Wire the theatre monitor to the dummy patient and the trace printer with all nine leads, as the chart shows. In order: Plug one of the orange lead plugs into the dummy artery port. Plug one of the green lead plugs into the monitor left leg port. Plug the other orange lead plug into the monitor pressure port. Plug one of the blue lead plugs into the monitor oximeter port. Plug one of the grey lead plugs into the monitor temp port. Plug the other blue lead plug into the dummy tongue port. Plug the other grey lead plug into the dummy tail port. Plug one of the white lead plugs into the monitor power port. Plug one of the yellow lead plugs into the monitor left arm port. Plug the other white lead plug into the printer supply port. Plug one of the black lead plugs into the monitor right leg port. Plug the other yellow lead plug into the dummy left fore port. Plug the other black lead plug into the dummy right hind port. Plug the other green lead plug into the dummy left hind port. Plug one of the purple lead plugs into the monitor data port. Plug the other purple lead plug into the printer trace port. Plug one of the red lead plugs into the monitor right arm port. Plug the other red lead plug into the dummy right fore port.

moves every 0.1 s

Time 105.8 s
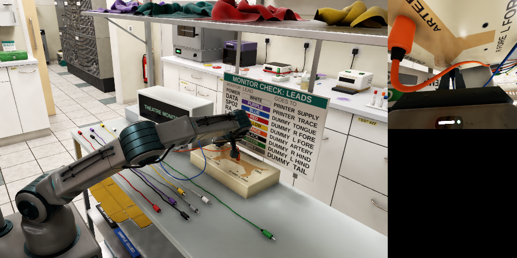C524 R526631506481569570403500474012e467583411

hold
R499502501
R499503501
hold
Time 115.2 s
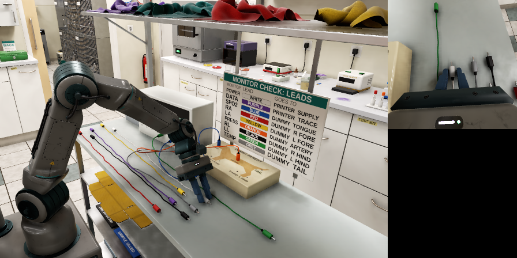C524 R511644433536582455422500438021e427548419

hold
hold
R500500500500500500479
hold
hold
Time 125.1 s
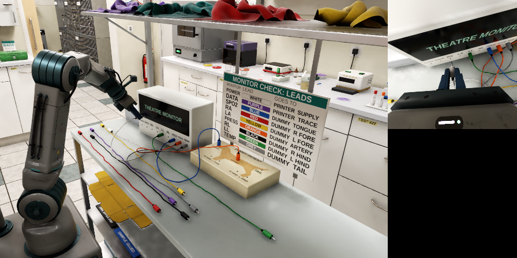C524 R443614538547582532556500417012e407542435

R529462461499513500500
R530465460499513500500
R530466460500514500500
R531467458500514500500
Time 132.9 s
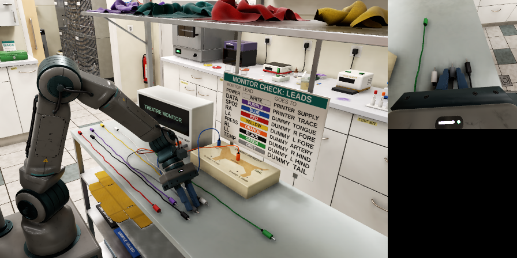C524 R501644422545571446423500437019e417545420

hold
hold
R500500499500500500481
hold
hold
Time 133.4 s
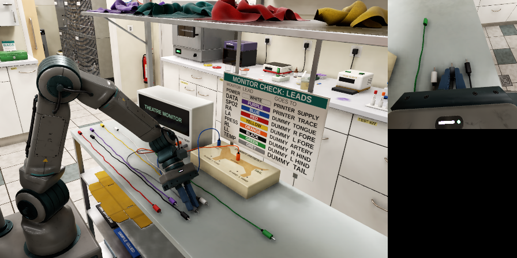C524 R501644422544571446423500437012e417545420

hold
hold
R501494501503503502500
R503488502507507506500
R505485504511509508500
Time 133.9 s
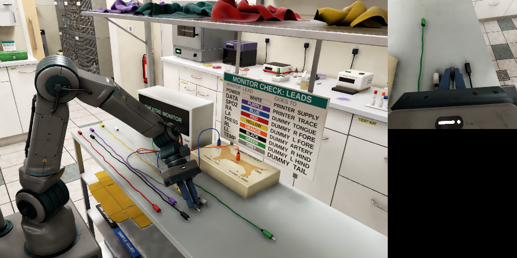C524 R502641422538576448419500441012e417544420

R506487506513510509500
R508489508514510509500
R509490509515511509500
R511490509515511508500
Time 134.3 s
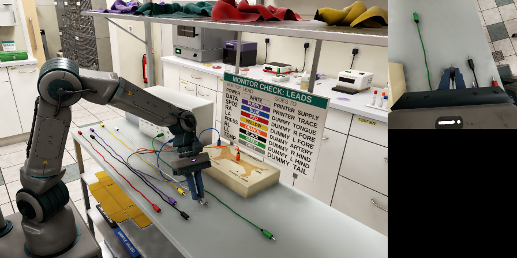C524 R504637425523588458412500452012e420545417

R513490510515511507500
R516490511515511506500
R518490513515511506500e523512485
R521489515515511505500
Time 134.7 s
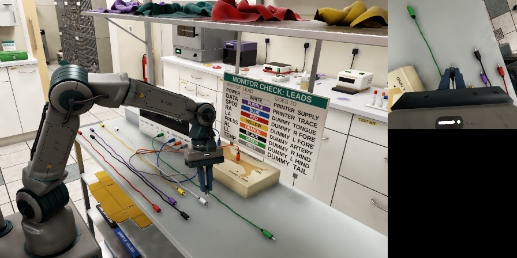C524 R511632430507597477405500468012e427549412

R525488518516511505500
R531487522516511504500
R536487525516510503500
R540487527516510502500
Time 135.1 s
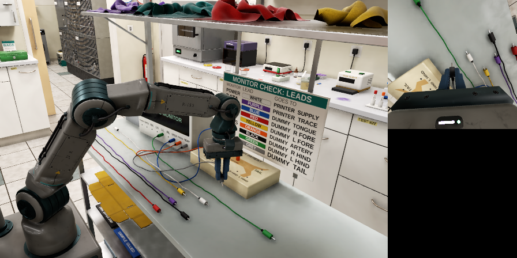C524 R524627439500600499401500483012e440557409

R542488528516511502500e540531499
R542489528517511501500
R540491527517511501500
R536492524517511500500
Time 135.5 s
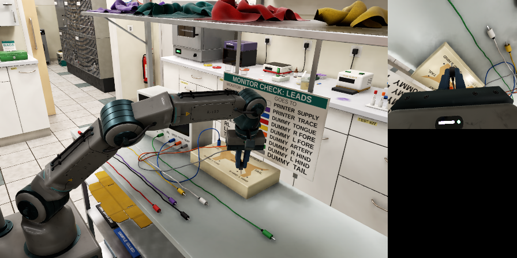C524 R541623450499598522400500498012e456569410

R533495521516511499500
R529497517516511498500
R525497516517511498500
R521498513517511498500
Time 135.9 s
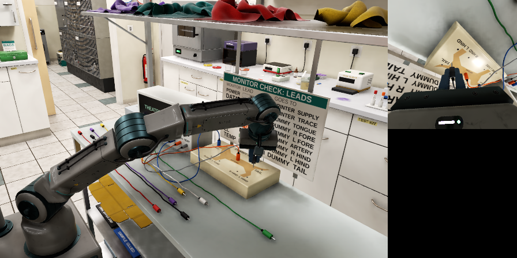C524 R552621457506590543401500514012e463578410

R519499511517511497500
R516501510516511496500e499504479
R515503508516511496500e496502477
R512505506515510496500e494500476
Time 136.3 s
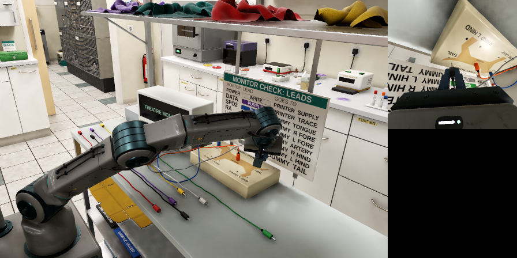C524 R558622460516580558404500527012e463580403

R510507505514509495500
R506506503509506496500
hold
R500500501501501500500
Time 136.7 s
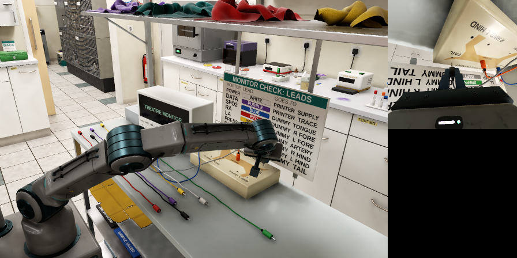C524 R561624462525571566406501535012e462580397

hold
hold
R500501499
R499503499501500500500
R498504498502500499500
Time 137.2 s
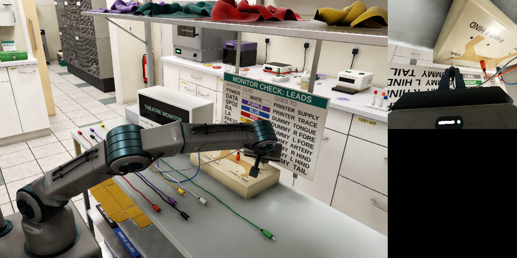C524 R561625462525570567407500536012e461580397

R498504497502500499500
R498504497502499499500
R499505498
R499506499501500500500
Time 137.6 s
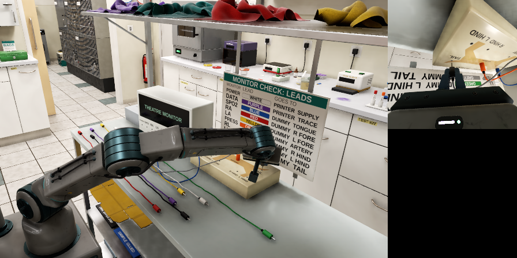C524 R560626460526568569406500535012e461580394

R499506500
R499506500
R500506500
R500507501
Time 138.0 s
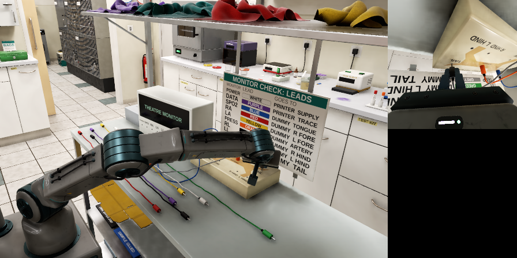C524 R560628460526568569407500535012e461581393

R500508500
R500509500
R500509500
R500511500
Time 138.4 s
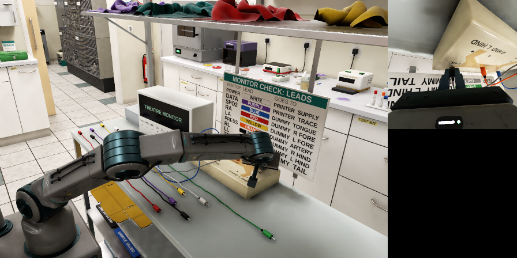C524 R560630460527567569407500536012e461581392

R500513501
R500514501
R500513500
R500515500
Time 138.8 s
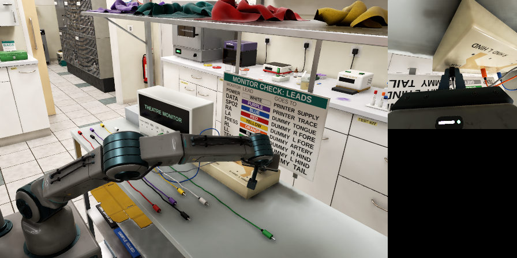C524 R560631460527566570407501536012e461582392

R501501501500500500500
R501501501499500501500
hold
hold
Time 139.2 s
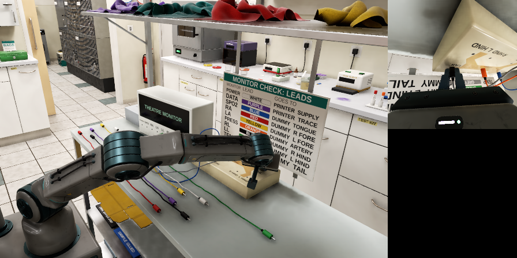C524 R560631460527567569407500536012e461581392

hold
hold
R500502501499499501500
R500503501
hold
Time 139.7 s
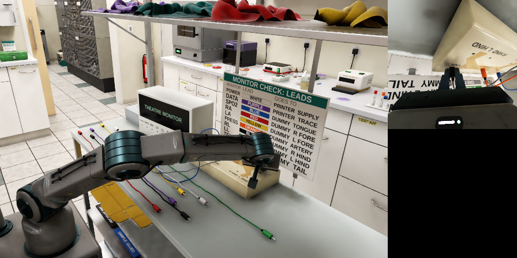C524 R560631460526568569406500535012e461582393

hold
R500501501
R500500501
R500499501
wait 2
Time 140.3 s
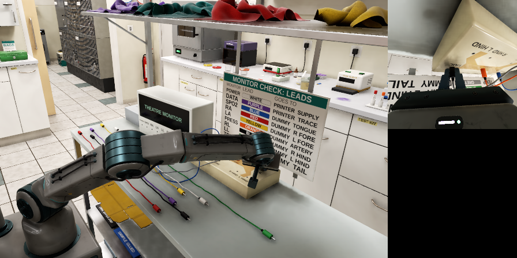C524 R560631460525568569406500535012e461581393

hold
R500499500500500499510
hold
hold
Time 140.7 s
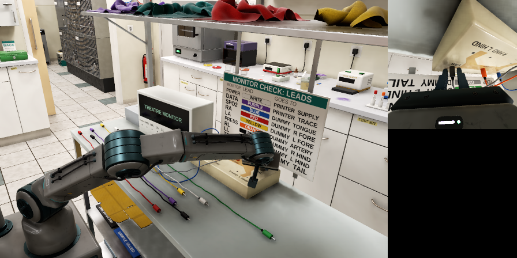C524 R560630460526568569406501535022e461581393

hold
R499499499
R496492492
R492484484500500501500
R484482477495496502500
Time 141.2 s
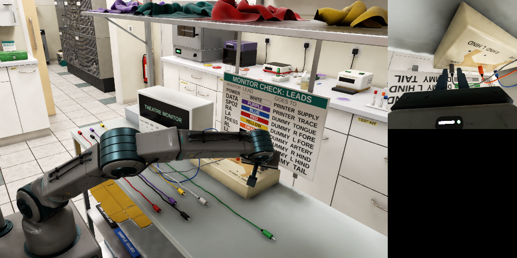C524 R558627458526568569406500535022e459579392

R476487476489492504497
R470494476485489504500
R465500476484489504500e486483501
R462506476484488504500
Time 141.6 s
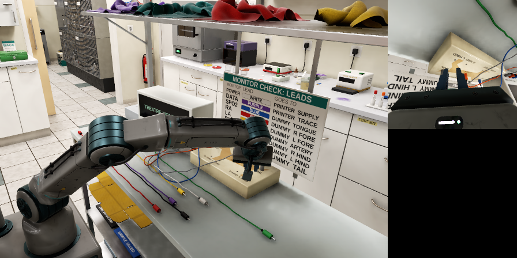C524 R545624447513582556402501521019e453573392

R461507477484488503500
R461509478483488503500
R461509480483488502500
R464509483483488501500e480482506
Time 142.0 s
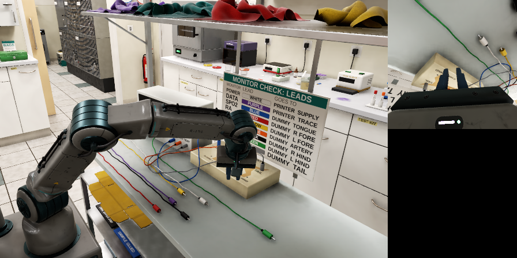C524 R530628438502593538400501504019e445564393

R468508486484488501500e482484507
R473507489484488500500e485485511
R476506491484488499500e485485514
R479505493483489498500e487487515
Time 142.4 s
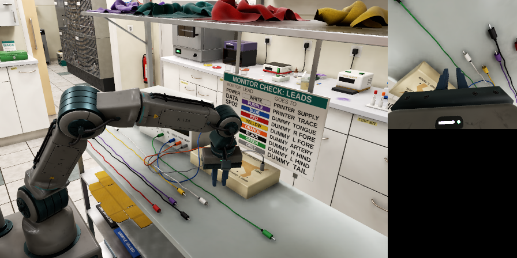C524 R519631434499599517401501488019e438558397

R483505495483489498500e488488516
R486504497484488497500
R488504497484488497500
R489503498484489496500
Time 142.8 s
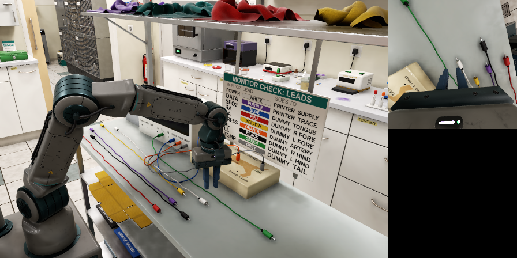C524 R513632432502600494404500472019e433553403

R492503499485489495500
R493502500485488494500
R494502499485488494500
R495503500485489493500
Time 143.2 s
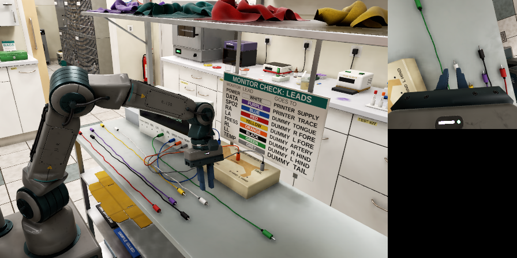C524 R511633432513596475410500456019e428549410

R495504500486489493500
R497504500486488492500
R498505500486488491500
R499508500488490491500
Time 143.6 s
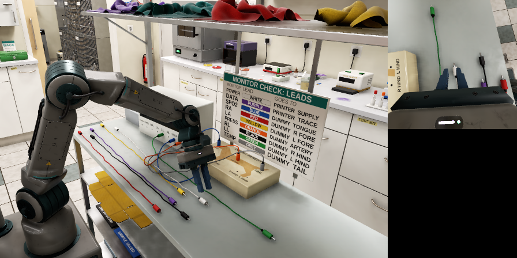C524 R510635432529587460419501442019e424547416

R500510500490492493500
R501507499494495496500
hold
hold
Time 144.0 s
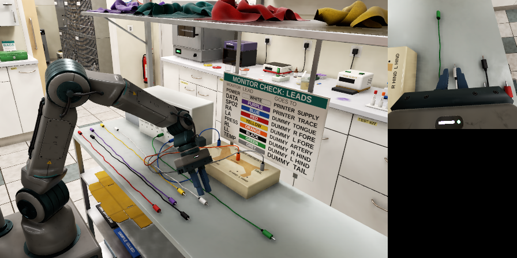C524 R510638432536582456422500437019e423546418

hold
hold
R499501499
R499503498e502501496
R498505498
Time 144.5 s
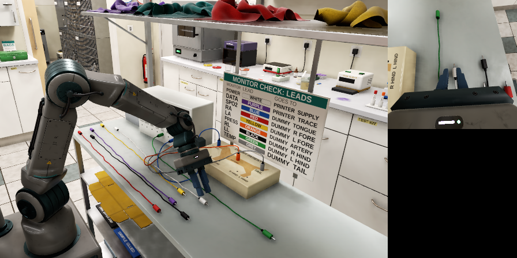C524 R510638432536582456422500437019e423546417

R498506497499500500500
R498505498
R498505498
R498505498
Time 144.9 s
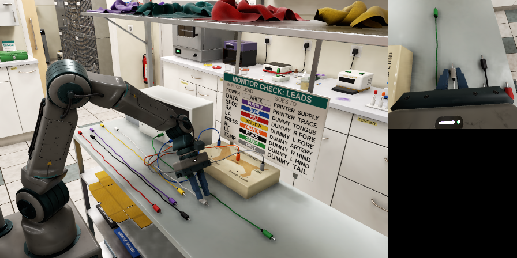C524 R509641431536582455422500437019e424547417

R499506499
R500506500
R500506500
R500506500
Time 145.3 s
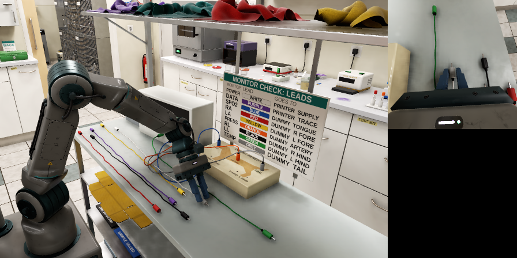C524 R509643431536582455422500437019e425547417

R500506500
R500506500
R500506500
R500500500
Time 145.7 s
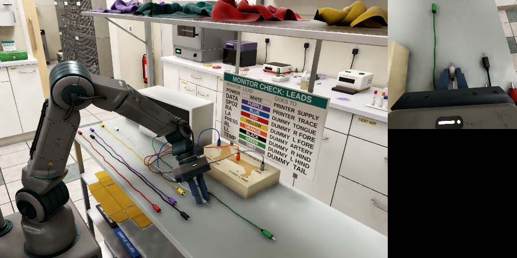C524 R509644431536582455422500437019e426548417

hold
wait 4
R500500500500500500481
hold
hold
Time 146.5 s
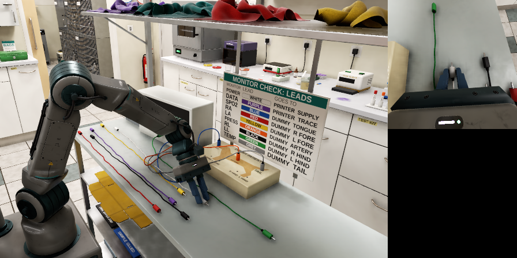C524 R509644431536582455422500437019e426548417

hold
hold
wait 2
R499491500
R499479502500499500500
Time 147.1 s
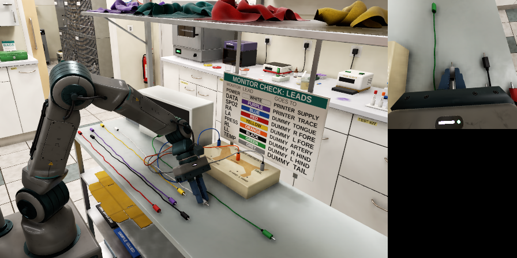C524 R509644431536582455422500437012e425547417

R497464506500496500500
R495454511500493500500
R492449516500490500500
R490448520500489500500
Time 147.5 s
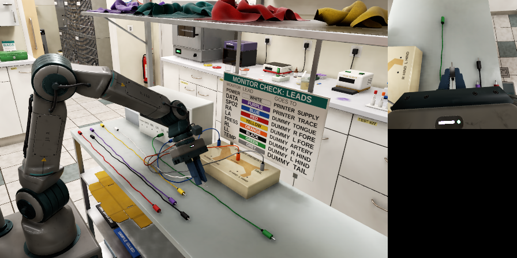C524 R507626435540582459428500431012e412543420

R488450524500487500500
R486451527500486500500
R484453530500484500500
R483456533500483500500
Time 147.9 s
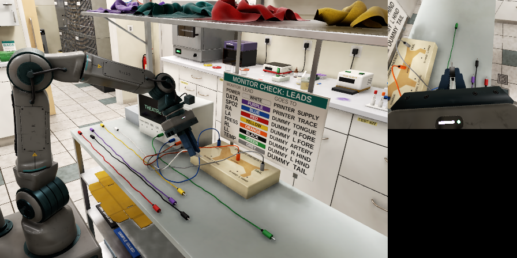C524 R502609444546582466440500420012e396540427

R481459536500483500500
R479463539500482500500e467501515
R476468541500481500500e470502513
R474472544500481500500e473503509
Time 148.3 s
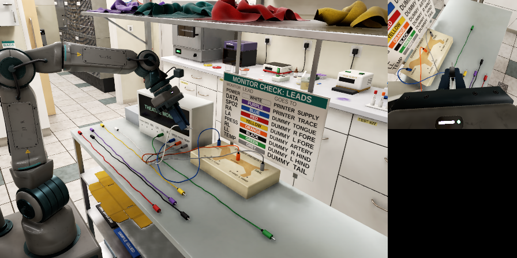C524 R494593459554582478462500407012e382540433

R473478547500480501500e478503504
R472484548500480501500
R470491549500481500500
R469496549501481500500
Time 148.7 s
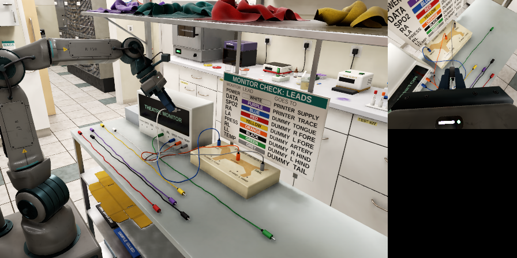C524 R481584480557582495492500400012e374541434

R468503550501482500500
R469509549500482501500
R468514548500483500500
R469518546500484500500
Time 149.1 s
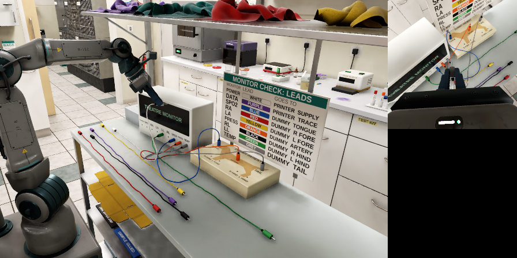C524 R469587500557582509517499401012e372542433

R469522545501485500500
R470525544500485501500
R471528542500486501500e513498502
R472531541500487500500
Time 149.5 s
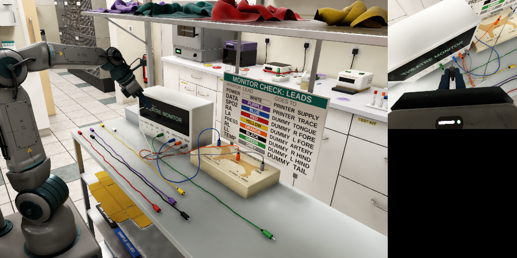C524 R458595516554582519534500406012e376541433

R475531537500488500500
R477527531500489500500e553497493
R480524527501491501500e571501492
R478528530501490501500
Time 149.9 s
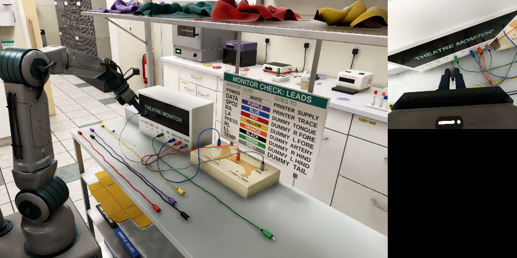C524 R447606530551582527549499413012e395540431

R477535535500489500500
R475538537500488499500
R475539536501488500500
R478536532501489500500
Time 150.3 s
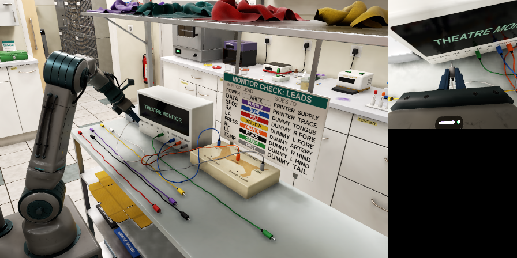C524 R437623545545582536563500422012e415546441

R483533528500490500500e525516530
R490525522500493500500e520514524
R496518516500495500500
R498509509
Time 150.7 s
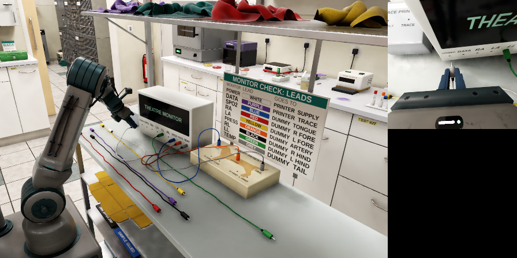C524 R432634555541582540571500429012e424551451

hold
R501500500
hold
hold
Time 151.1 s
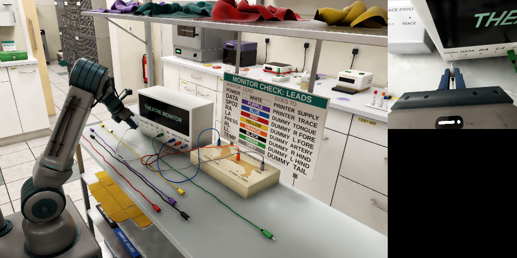C524 R432635556541582541571500430012e424552452

hold
hold
R502500501
R504500503501499500500
R505499504
